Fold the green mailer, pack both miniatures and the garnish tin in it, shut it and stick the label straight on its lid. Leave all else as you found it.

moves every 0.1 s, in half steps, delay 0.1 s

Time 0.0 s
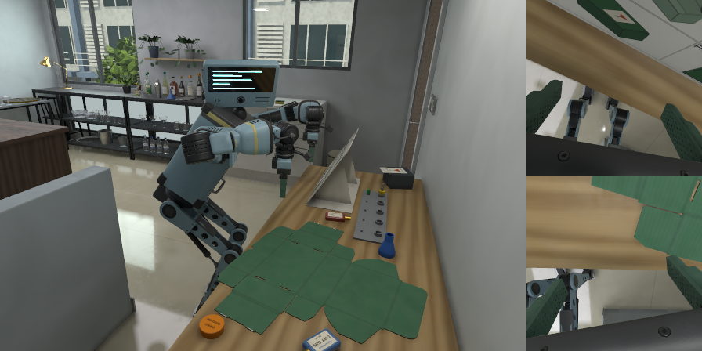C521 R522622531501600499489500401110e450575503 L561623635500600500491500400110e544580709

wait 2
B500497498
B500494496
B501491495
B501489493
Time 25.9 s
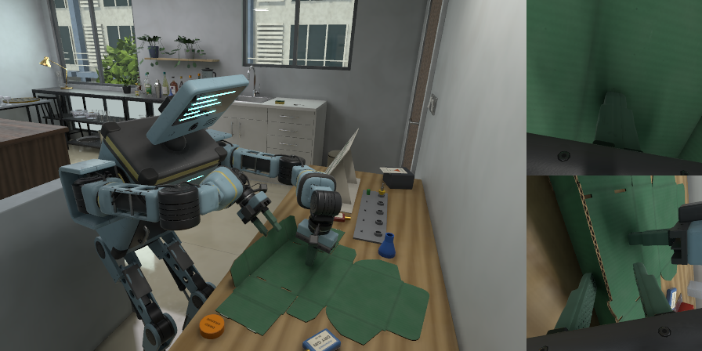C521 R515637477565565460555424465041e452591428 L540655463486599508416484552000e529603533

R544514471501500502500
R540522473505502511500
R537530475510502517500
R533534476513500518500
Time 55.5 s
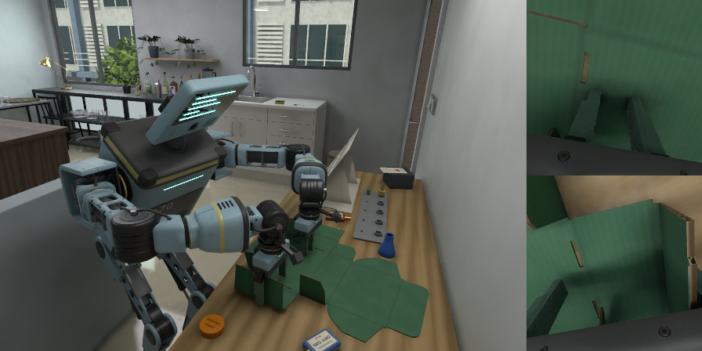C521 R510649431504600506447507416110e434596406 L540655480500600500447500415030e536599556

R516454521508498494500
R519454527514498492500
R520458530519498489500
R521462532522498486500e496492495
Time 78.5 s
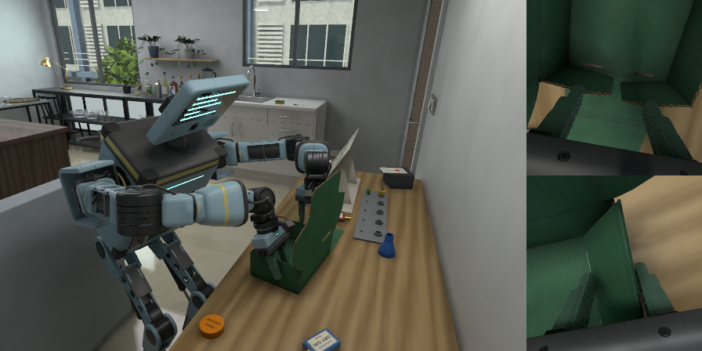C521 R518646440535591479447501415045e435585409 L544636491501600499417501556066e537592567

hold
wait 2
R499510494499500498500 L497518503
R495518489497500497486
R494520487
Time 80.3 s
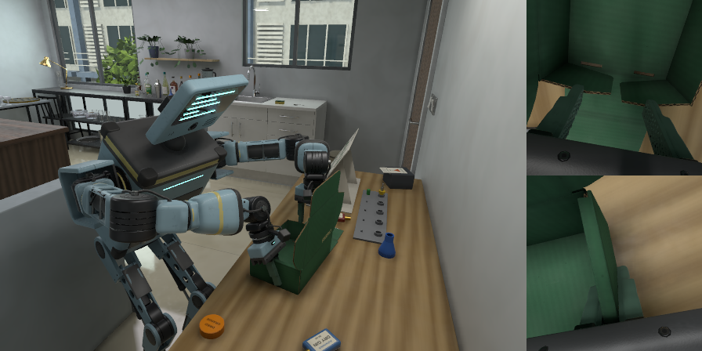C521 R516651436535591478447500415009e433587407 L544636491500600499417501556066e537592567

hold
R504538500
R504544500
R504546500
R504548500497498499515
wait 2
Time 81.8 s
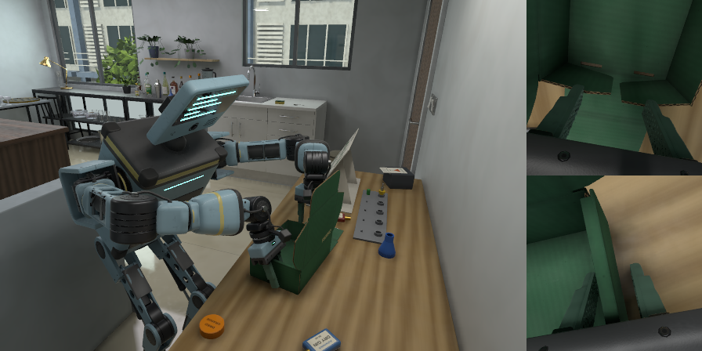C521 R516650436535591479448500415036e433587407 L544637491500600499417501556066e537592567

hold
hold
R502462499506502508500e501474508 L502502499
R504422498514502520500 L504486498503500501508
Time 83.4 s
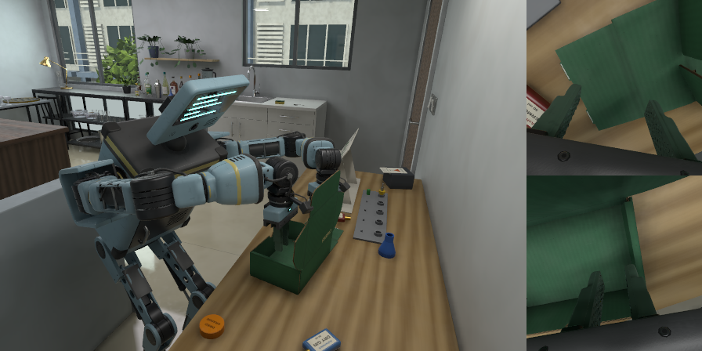C521 R516628446505600497448500414025e443579419 L558643515498600496416496446071e535595590

R499518512505502506500e511504510 L518536529496428506500
R500522511506502508500 L509532516497434508500
R501538506 L505526506496458506500
R500558500 L501520502e498498505
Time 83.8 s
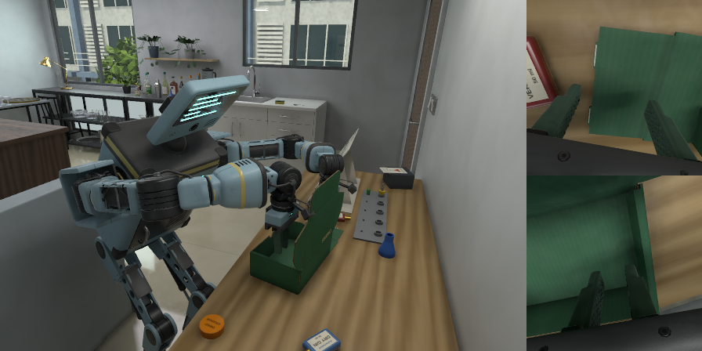C521 R516632448500600500448500415025e444581420 L560649520496600493446492416071e534598594

R499570498 L499516498500498500500e500498500
R498570501 L499514498
R498570501 L500518500
R502560499 L500514500
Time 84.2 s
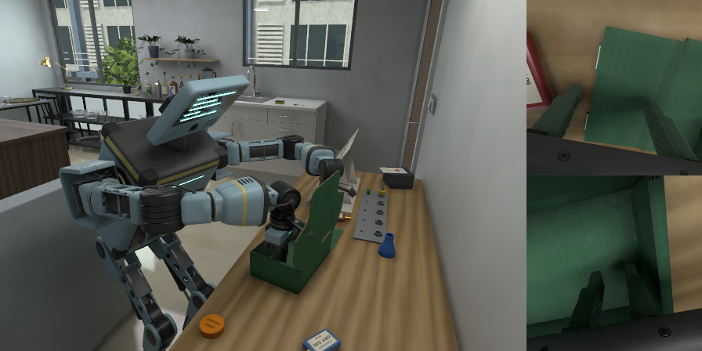C521 R516649448500600500447500415025e445590418 L560653519496600492449491415071e534599595

R499544498 L500514500
R500524500 L500512500
R500518500 L500512500
R500522500 L500516500
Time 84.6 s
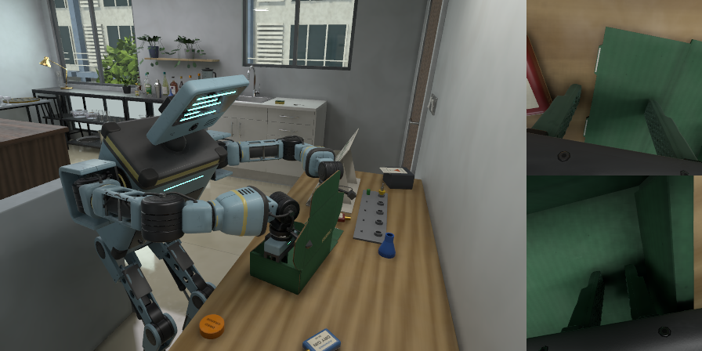C521 R516653448501600500447501415025e445592418 L560654520496600492448491415071e534600595

hold
hold
L493512490
L487510482
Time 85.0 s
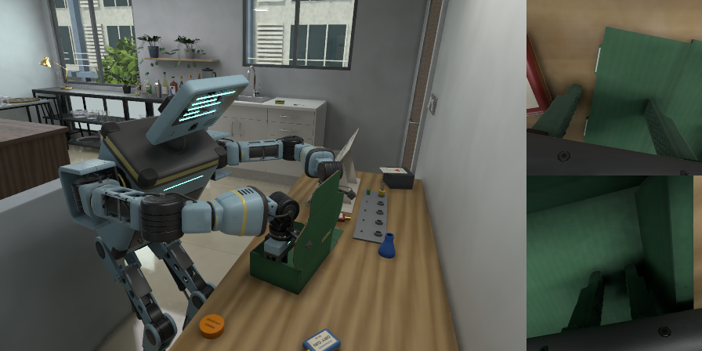C521 R516653448501600500447501415025e445593418 L560655519497600494449493415072e534600594

L485508476
L486508478
L493508484
L495506489
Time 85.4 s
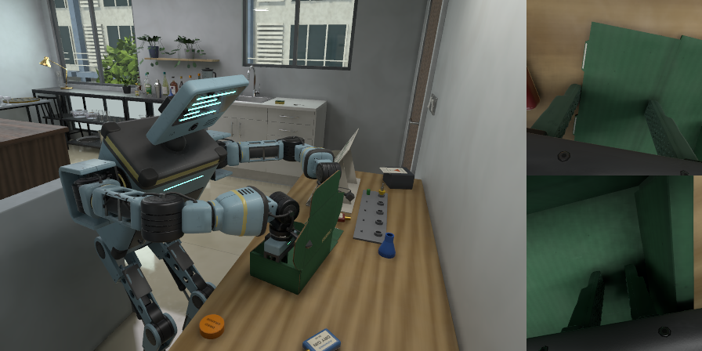C521 R516653448501600500447500415025e445593418 L558655517497600494449493414072e535600592

L496502491495500504497
L496496491
L495488489496502502500
L495480489
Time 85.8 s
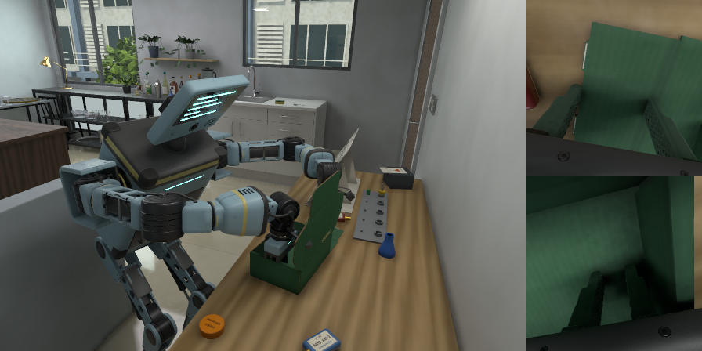C521 R516653448501600500447500415025e445593418 L558654517497600494449493414070e535600592

L493470485
L489464481
L487462475
L485464472e502480486
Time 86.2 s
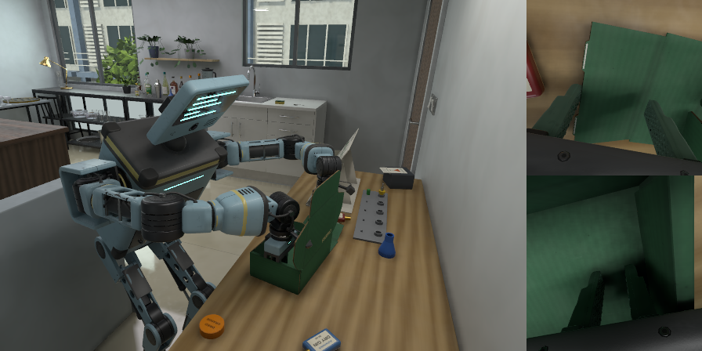C521 R516653448501600500448500415025e445593418 L557646515497600494449493414070e535597591

L481470467
L480476465
L482488471
L491500484495502504500
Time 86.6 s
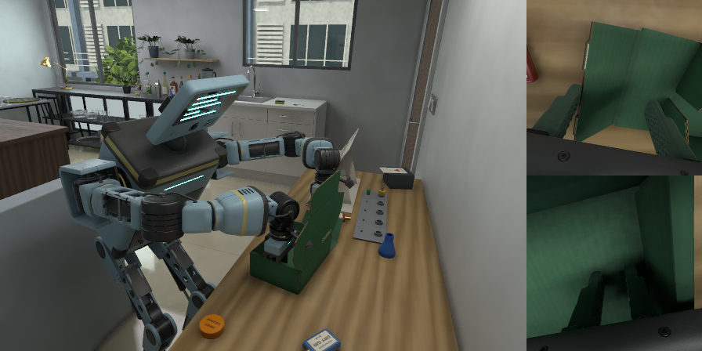C521 R516653448501600500448500415025e445593418 L555640511498600494449494414070e536594587

L510518513489502509500
L525536537483500512490
L531562545482500513500
L525576537483500510500
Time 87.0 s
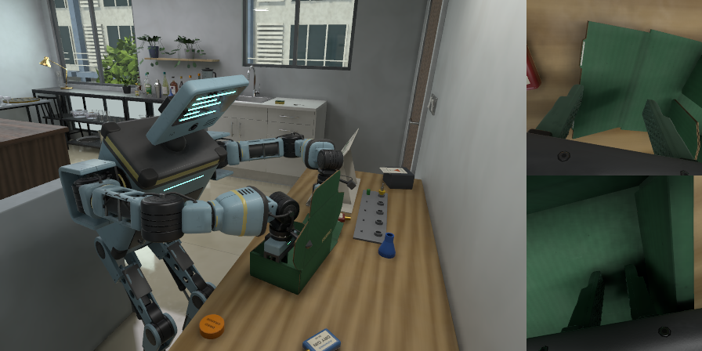C521 R516653448501600500448501415025e445593418 L557644516492599487449485415060e535596592

L514556522490500507500
hold
hold
L504502498500500500500
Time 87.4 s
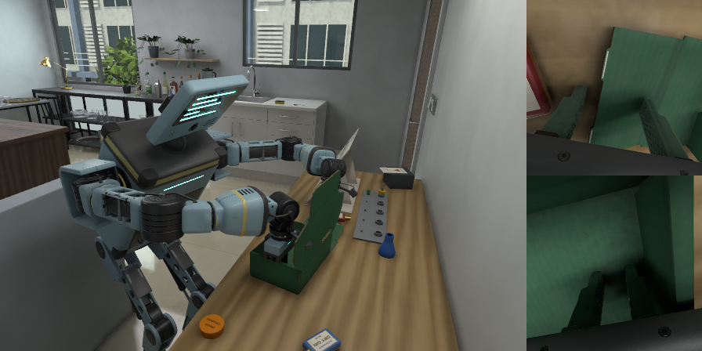C521 R516653448501600500448501415025e445593418 L560653520489597481449478417060e533602599

hold
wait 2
L497500493495500502500
L492496488490500507490
L493490490492500506500
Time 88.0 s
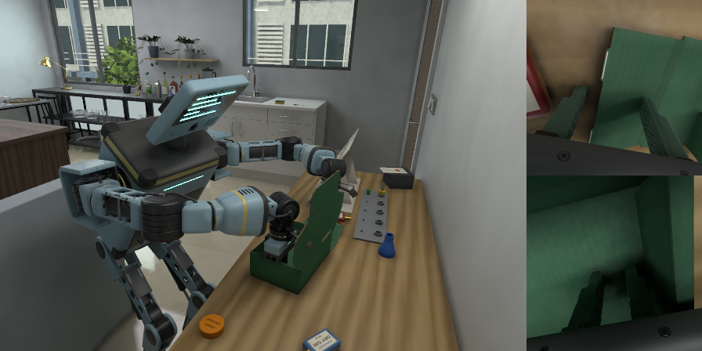C521 R516653448501600500448501415025e445593418 L559653519488597479450476417060e533602599

L497484493499500503500e501488497
L497476493510500493500
L494470487522500486495
L488468479540500477500
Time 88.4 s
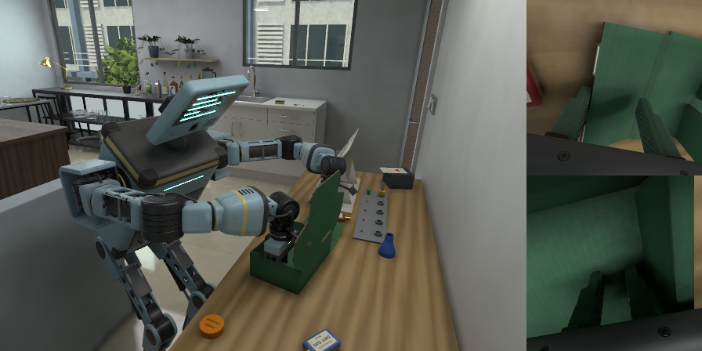C521 R516653448501600500448500415025e445593418 L558648518489598481450478417045e534599597

L483468468552500470500
L479468459553500467500
Re503512501 L476474456550500469495e506454383
Re501502502 L473486451541500475500e496452385
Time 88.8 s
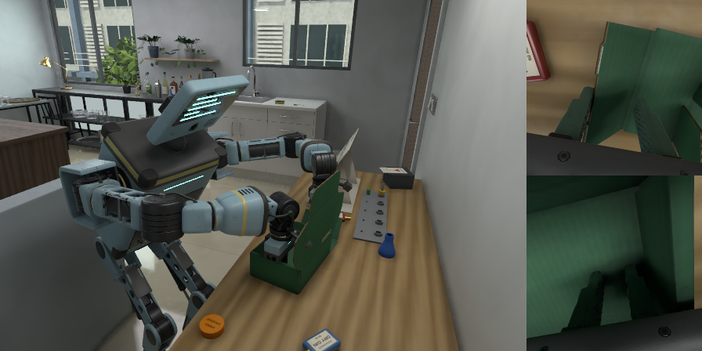C521 R516653448501600500447500415025e445593418 L554641511510598516449519416041e537590574

L472498449529500482500e488450400
L472510449508500494500e488466435
L474518452487500506500e495488474
L478522462466502522500
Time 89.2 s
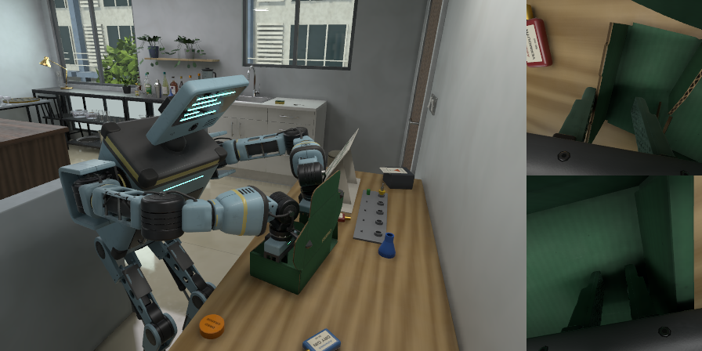C521 R516653448501600500448501415025e445592418 L548641501519593531452536420040e535583560

L483524468450502531497
L489526476443500534496
L491528480442500537500
L496524486447500533503
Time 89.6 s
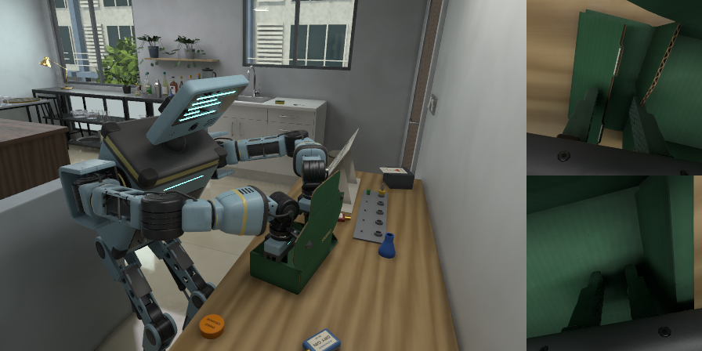C521 R516653448501600500448501415025e445592418 L544645495498600496448495414036e537592575

L499516492457500526505
L502510495476500515500
L503502497490500507500
L504476500495500502500
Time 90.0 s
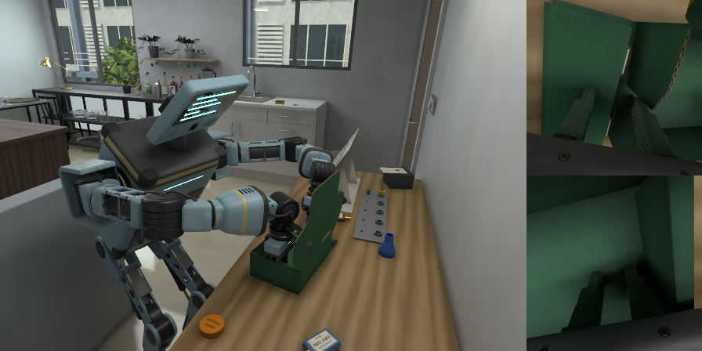C521 R516653448501600500448501415025e445592418 L543647493482594471451466420041e537599584

L507452506495500502523
L513448518504500498500
L520466530513500494534
L525506535519500489500
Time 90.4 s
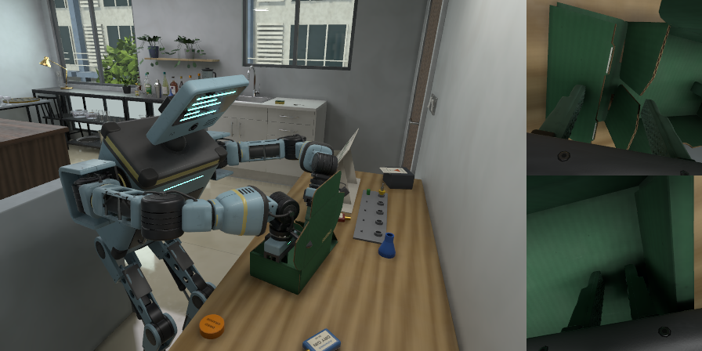C521 R516653448501600500448501415025e445592418 L544639495482594470452465420064e536596586

L523548531522500486531
L511582510526500484500
L498596490527500486500e507514457
L494566487516500491500
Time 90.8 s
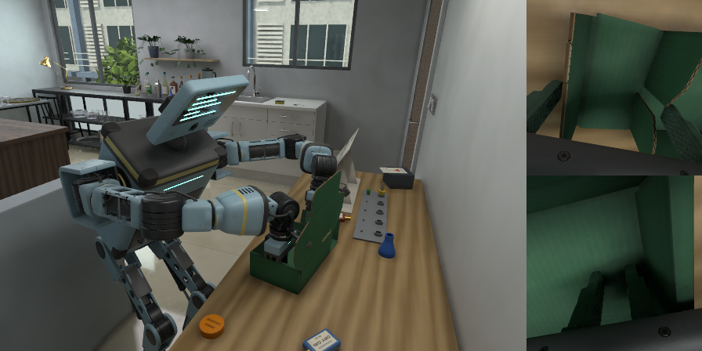C521 R516653448501600500448500415025e445592418 L548650501493599488449486415110e537597581

L499524494505500496500
hold
hold
R500524500 L492508488
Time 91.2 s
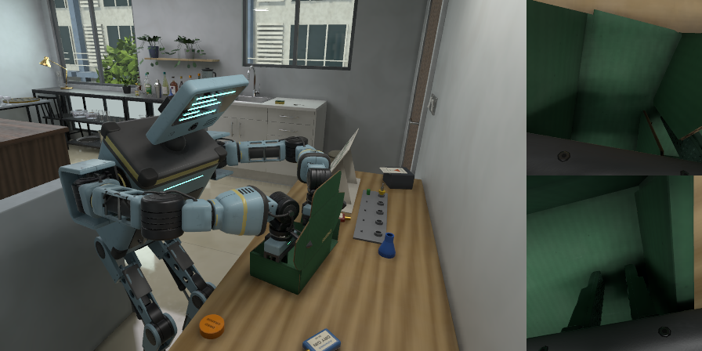C521 R516653448501600500448501415025e445592418 L547654500497600493449493415110e537597579

R500526500 L486508480497500503500
L484506474
L487506477
L493506484
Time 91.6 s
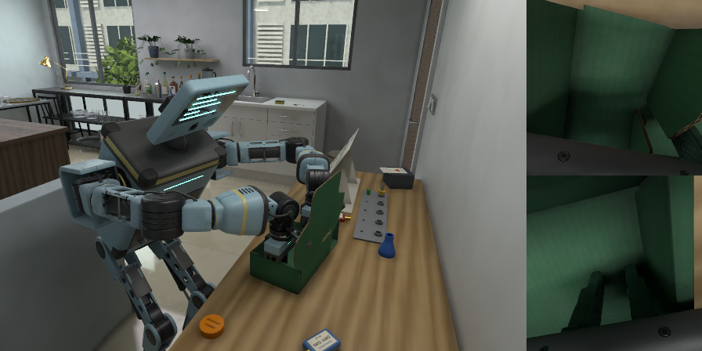C521 R516653448501600500447501415025e445592418 L545654497497600495449494414110e538597575

hold
L494500487
L495494489
L494484487
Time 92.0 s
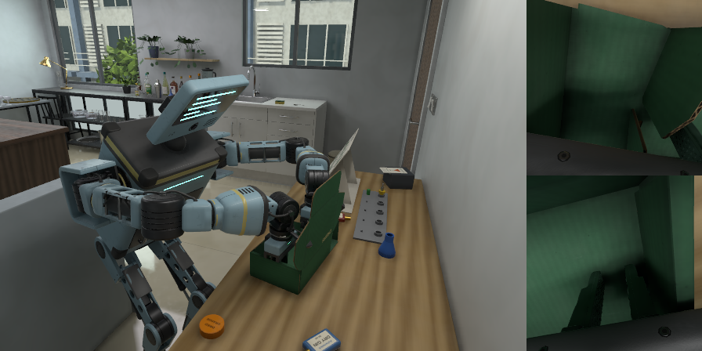C521 R516653448501600500447500415025e445592418 L545654497497600495449494414110e538597575

L494476487
L493466484
L488458479493500503500
L487450475479500512500
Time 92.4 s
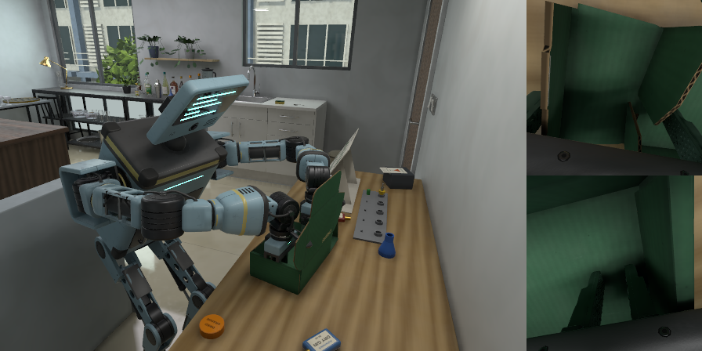C521 R516653448501600500447500415025e445592418 L545649496497600494449493414110e537594575

L483446472464502523500e497496537
L482446469456502529500
L481452467457502526500
L486476473471500518500
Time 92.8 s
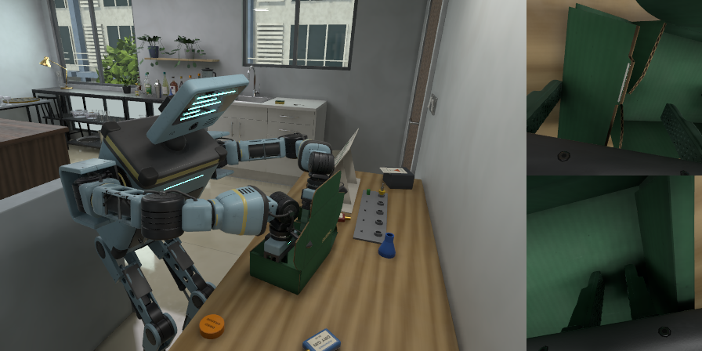C521 R516653448501600500448500415025e445592418 L543637493484595472451468419110e537594583

hold
hold
hold
L487498477477502517500
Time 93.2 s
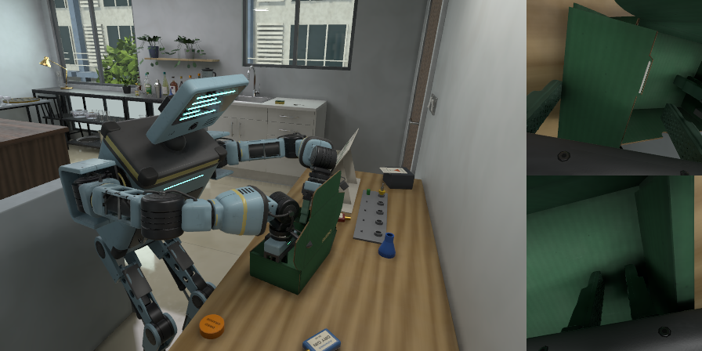C521 R516653448501600500448500415025e445592418 L542634492481592466453461421110e537595583

L481488467461502526500
L478494466456500529500
L482508469458500528470
L482522471467502524500
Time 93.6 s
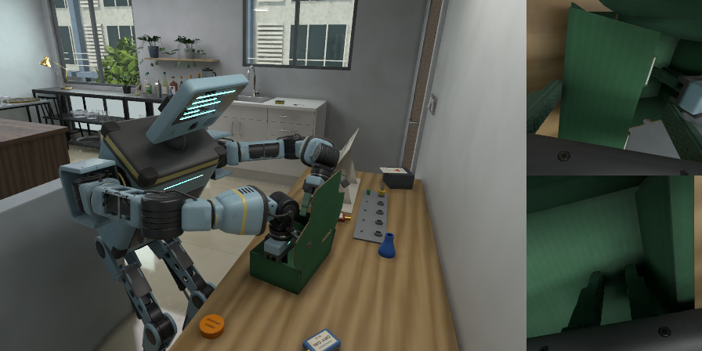C521 R516653448501600500448500415025e445592418 L540628489471580448459440432109e536600589

L483532472477502517500
hold
L496534491494500507500
hold
